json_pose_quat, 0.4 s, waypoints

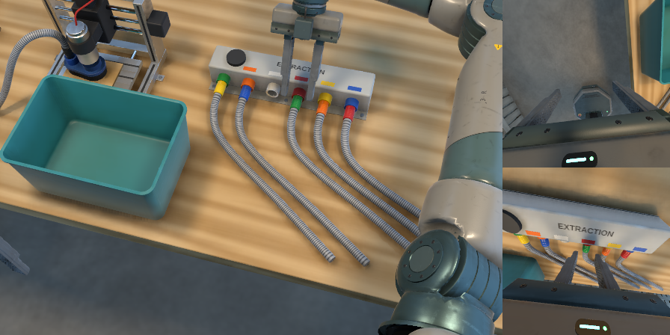R 410 -628 75, -5 50 -86, -100 -10 0, 42. L 633 -1 271, 0 0 -100, 0 -100 0, 128. Camera 181 61 1031, 23 -44 -87, -93 -36 -6
{"right": {"position": [0.410, -0.628, 0.075], "rotation": [0.175, -0.715, 0.649, 0.192], "gripper": 0.042}, "left": {"position": [0.633, -0.001, 0.271], "rotation": [0.001, -1.000, -0.001, 0.001], "gripper": 0.128}}

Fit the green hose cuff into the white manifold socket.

{"right": {"position": [0.410, -0.616, 0.033], "rotation": [0.176, -0.712, 0.652, 0.192]}, "left": {"rotation": [0.000, -1.000, -0.001, 0.001]}}
